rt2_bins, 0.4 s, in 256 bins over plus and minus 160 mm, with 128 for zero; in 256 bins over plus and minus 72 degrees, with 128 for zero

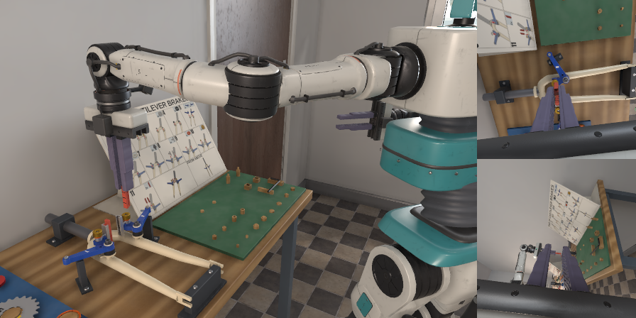R 390 51 198, 11 99 0, 0 0 -100, 22. L 190 742 175, 0 -1 -100, -74 -67 1, 9. Base. Camera -550 754 513, 87 -32 -37, -34 -94 1

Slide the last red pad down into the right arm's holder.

0 128 128 128 128 128 128 211 124 135 125 128 128 128 254 128 128 128
